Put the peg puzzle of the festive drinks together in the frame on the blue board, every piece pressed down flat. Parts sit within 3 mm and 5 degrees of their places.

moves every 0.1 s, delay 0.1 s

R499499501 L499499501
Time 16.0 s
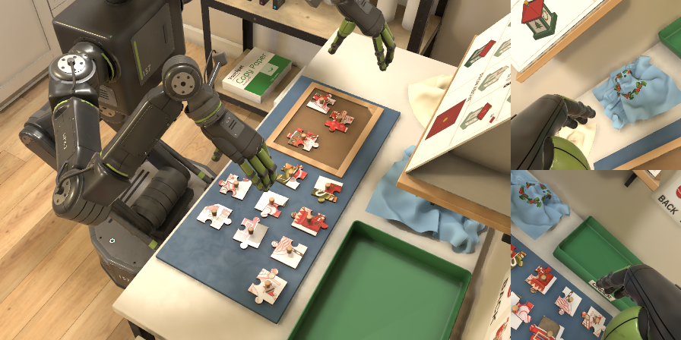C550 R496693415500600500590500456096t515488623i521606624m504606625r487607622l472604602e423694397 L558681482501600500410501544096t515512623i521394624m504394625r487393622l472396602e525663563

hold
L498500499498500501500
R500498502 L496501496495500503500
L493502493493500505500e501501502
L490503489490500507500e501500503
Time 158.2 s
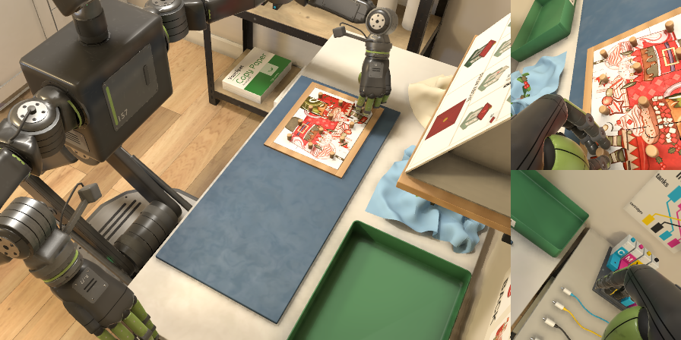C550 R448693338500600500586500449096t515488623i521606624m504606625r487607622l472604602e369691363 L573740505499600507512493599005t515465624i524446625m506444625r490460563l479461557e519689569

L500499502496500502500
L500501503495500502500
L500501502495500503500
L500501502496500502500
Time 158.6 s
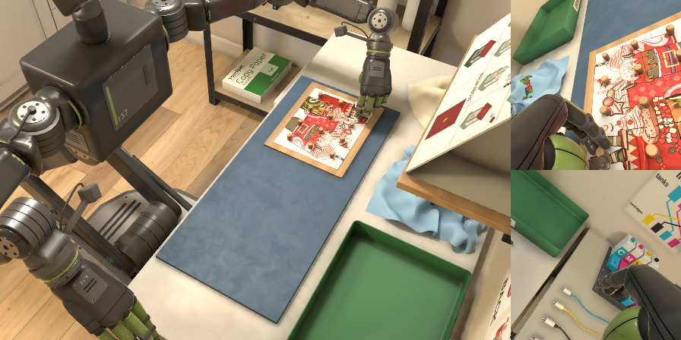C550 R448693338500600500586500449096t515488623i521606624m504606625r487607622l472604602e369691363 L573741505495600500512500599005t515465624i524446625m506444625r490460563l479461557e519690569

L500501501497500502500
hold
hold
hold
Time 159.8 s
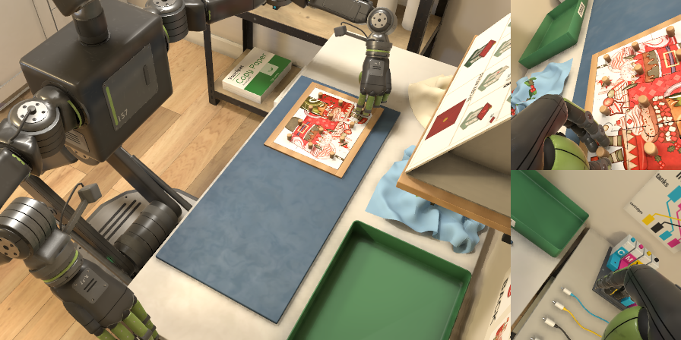C550 R448693338500600500586500449096t515488623i521606624m504606625r487607622l472604602e369691363 L573741505496600496512504599016t515470625i525440626m506438625r490460563l479461557e518691570

Lt500504500i499493500
Lr500500502
Ll500500501
L499496500
L499492501
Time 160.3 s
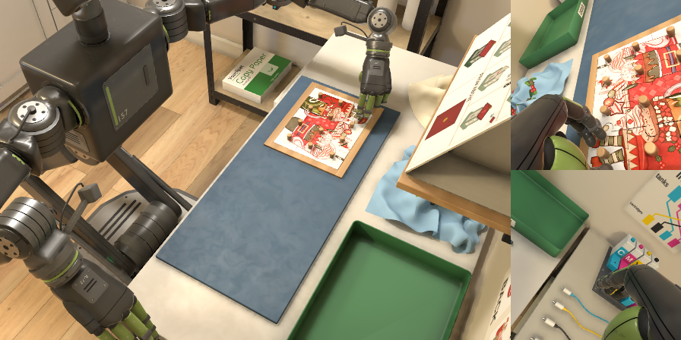C550 R448693338500600500586500449096t515488623i521606624m504606625r487607622l472604602e369691363 L573741505496600496512504599027t515474625i524433626m506433625r490460566l478461559e518691570

L499480501500499499500
L498468502t500505500i500495500m500495500e498486503
L494457504501499499500t500517500i500483500m500483500
L490451506t500528500i500472500m500476501
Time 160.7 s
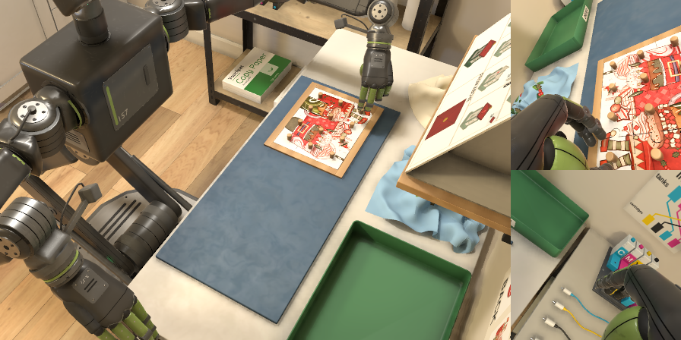C550 R448693338500600500586500449096t515488623i521606624m504606625r487607622l472604602e369691363 L573731506497600496511504599031t515476625i524430626m506430625r490460566l478461559e517686572

L486452510501499499500t501530499i500470499m500468500
L480457516m500476500
L473464522501499500500t500513498m500485499
L467472526501498500500i500495499
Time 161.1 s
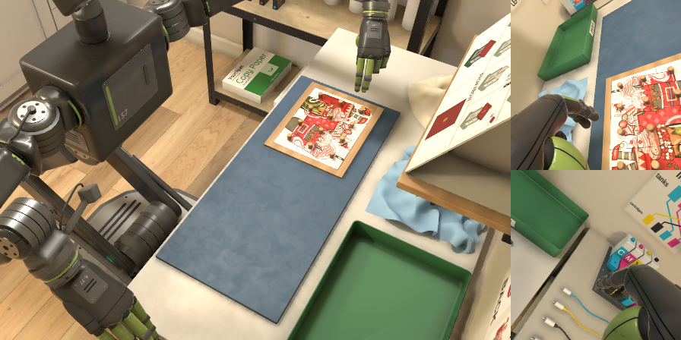C550 R448693338500600500586500448096t515488623i521606624m504606625r487607622l472604602e369691363 L565712511499600498509502600095t516508624i524398625m506396626r490460566l478461559e512682579

L462480530501498499500
L459486533501499499500
L463492530
L470496524501500501500
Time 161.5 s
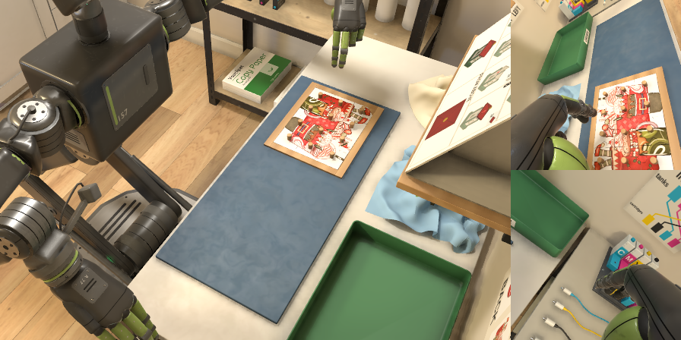C550 R448693338500600500586500449096t515488623i521606624m504606625r487607622l472604602e369691363 L549704525501600499507501600096t515512623i524394624m507394625r490460566l478461559e500686593

L481499515501500501500
L491499507
L497499502
hold
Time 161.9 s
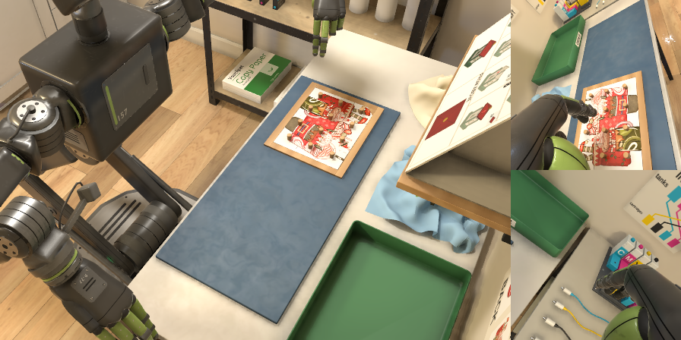C550 R448693338500600500586499449096t515488623i521606624m504606625r487607622l472604602e369691363 L542703530500600500507500600096t515512623i524394624m507394625r490460566l478461559e495688596

hold
hold
hold
hold
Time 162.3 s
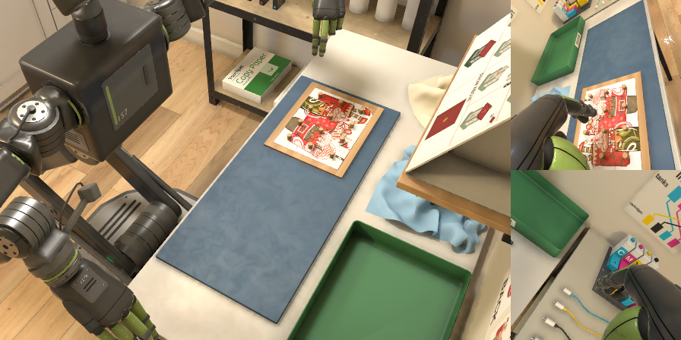C550 R448693338500600500586500449096t515488623i521606624m504606625r487607622l472604602e369691363 L542703530500600500507500600096t515512623i524394624m507394625r490460566l478461559e496688596

hold
hold
hold
hold
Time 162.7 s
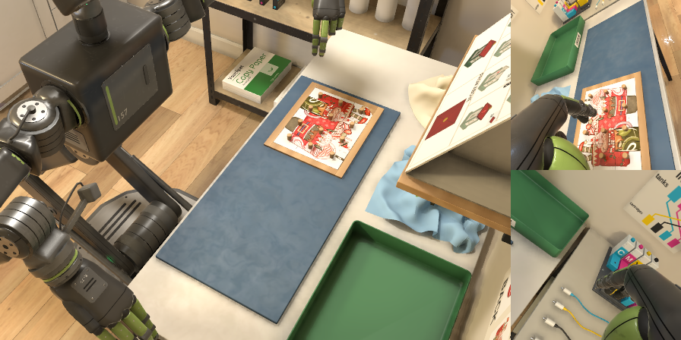C550 R448693338500600500586499449096t515488623i521606624m504606625r487607622l472604602e369691363 L542703530500600500507500600096t515512623i524394624m507394625r490460566l478461559e496688596

done
